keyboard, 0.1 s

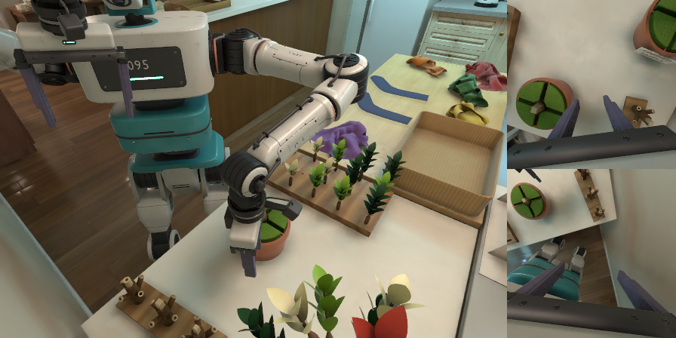R -332 266 490, -18 98 7, -88 -13 -46, 128. L -12 555 341, 4 100 2, -18 2 -98, 58. Base. Camera 694, -1 65 76, 100 2 0

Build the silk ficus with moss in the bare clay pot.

L> a23 r1 s15 e2 x22
